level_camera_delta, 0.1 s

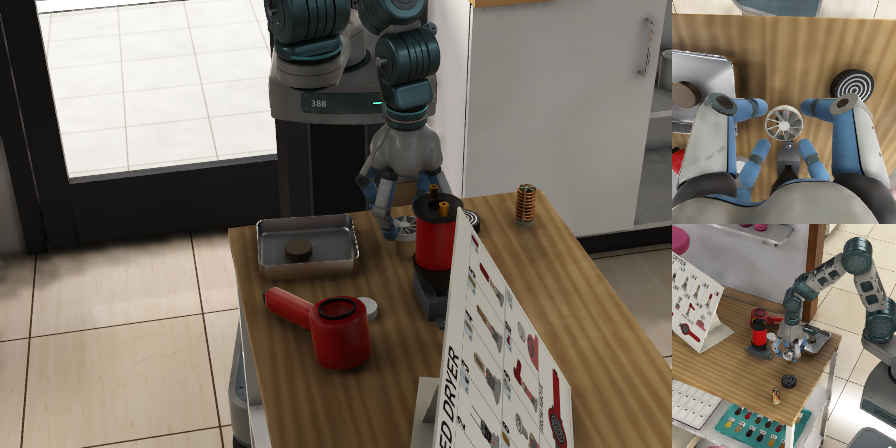R 82 837 1337, 0 100 0, 84 0 -54, 66, tips 0 -42 157, 42 0 157, 0 42 157, -42 0 157. Base. Camera 901, -1 53 84, 100 3 0

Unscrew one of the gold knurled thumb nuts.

R501469499500535500479t500511500i488500500m500489500r510500500 B500500500
